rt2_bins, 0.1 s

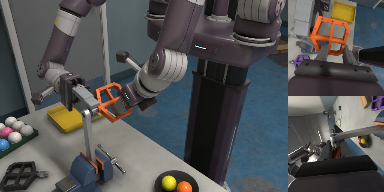R 534 17 254, 1 99 -16, 4 -16 -99, 30. L 449 44 241, 0 -65 -76, -100 0 0, 45. Base. Camera 816 496 614, -60 -62 -51, -72 69 1

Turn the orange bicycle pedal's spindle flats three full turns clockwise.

0 127 129 128 85 128 130 173 128 128 128 128 128 128 159 128 128 128
